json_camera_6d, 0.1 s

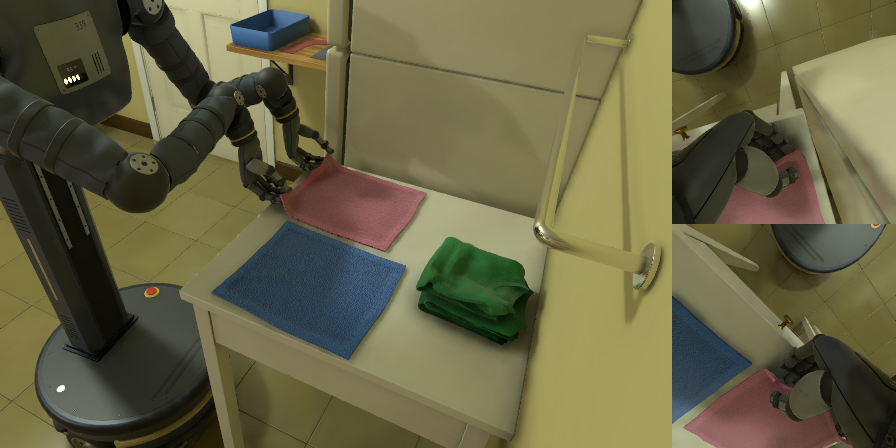R -118 -68 1024, 83 56 8, -47 60 65, 17, tips 15 30 124, 21 63 125, 4 63 126, -13 63 122, -27 65 109. L -27 -173 1168, 87 43 25, 49 -66 -56, 17, tips 15 -31 124, 21 -63 126, 4 -63 125, -13 -63 122, -28 -65 110. Base. Camera 1422, 4 -79 -61
{"right": {"position": [-0.118, -0.068, 1.024], "rotation": [-0.314, 0.573, -0.757, -0.467, 0.602, 0.648], "gripper": 0.017, "thumb": [0.015, 0.030, 0.124], "index": [0.021, 0.063, 0.125], "middle": [0.004, 0.063, 0.126], "ring": [-0.013, 0.063, 0.122], "little": [-0.027, 0.065, 0.109]}, "left": {"position": [-0.027, -0.173, 1.168], "rotation": [0.079, -0.611, 0.788, 0.489, -0.665, -0.565], "gripper": 0.017, "thumb": [0.015, -0.031, 0.124], "index": [0.021, -0.063, 0.126], "middle": [0.004, -0.063, 0.125], "ring": [-0.013, -0.063, 0.122], "little": [-0.028, -0.065, 0.110]}, "base": [0.000, 0.000, 0.000]}

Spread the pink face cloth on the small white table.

{"right": {"position": [-0.121, -0.070, 1.025], "rotation": [-0.314, 0.574, -0.757, -0.463, 0.603, 0.649], "gripper": 0.022, "thumb": [0.015, 0.027, 0.124], "index": [0.021, 0.066, 0.125], "middle": [0.004, 0.066, 0.126], "ring": [-0.013, 0.066, 0.122], "little": [-0.027, 0.068, 0.109]}, "left": {"position": [-0.030, -0.175, 1.170], "rotation": [0.080, -0.611, 0.788, 0.488, -0.666, -0.565], "gripper": 0.023, "thumb": [0.015, -0.029, 0.125], "index": [0.021, -0.066, 0.125], "middle": [0.004, -0.066, 0.125], "ring": [-0.013, -0.066, 0.122], "little": [-0.028, -0.068, 0.110]}, "base": [0.000, 0.000, 0.000]}
